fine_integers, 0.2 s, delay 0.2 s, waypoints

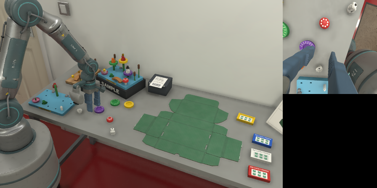R 374 -156 72, -10 2 -99, -99 6 10, 45. Base. Camera -438 -874 901, 73 37 -57, 45 -89 -1
37386,-15597,7237,21125,-22358,-1258,4496,0,0,0

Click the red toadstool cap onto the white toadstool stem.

38686,-23767,7511,21824,-21383,-1211,4496,-6,56,0
